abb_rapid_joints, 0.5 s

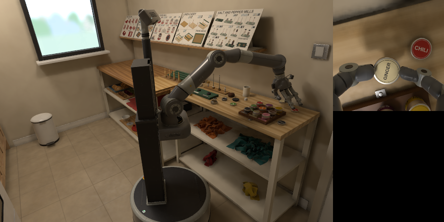R joints -16 45 -18 60 -8 71 58, 817 86 52, 27 0 -96, 22 -97 7, 37, tips 0 -34 158, 30 111 168, 0 27 160, -30 115 165. Torso joints 565. Base. Camera 3 -1243 675, 2 91 -42, 100 -5 -8
MoveAbsJ [-16.4,45.2,-17.5,60.5,-7.5,71.2,57.9], vmax, fine, tool0;
g_MoveTo 37.4;
Set_thumb [0.0,-33.9,158.2];
Set_index [30.3,110.6,167.7];
Set_middle [0.0,26.8,160.3];
Set_ring [-30.3,115.3,164.7];
Set_torso [565.4];
Set_base [0.0,0.0,0.0];

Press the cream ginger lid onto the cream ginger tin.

MoveAbsJ [-21.7,28.8,-22.6,83.3,-8.9,64.5,67.2], vmax, fine, tool0;
g_MoveTo 22.7;
Set_thumb [0.0,-25.9,155.2];
Set_index [30.3,97.6,174.7];
Set_middle [0.0,14.8,155.3];
Set_ring [-30.3,100.9,173.7];
